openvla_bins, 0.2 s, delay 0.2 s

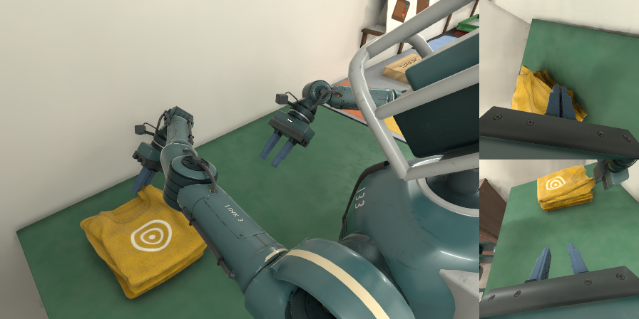R 79 -3 839, -58 82 1, -64 -46 61, 33. L -266 77 847, -53 84 9, 44 18 88, 2. Base. Camera 638, -1 -79 -62

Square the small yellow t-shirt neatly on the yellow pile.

118 135 122 130 135 130 61 127 128 128 128 128 128 4 128 128 128
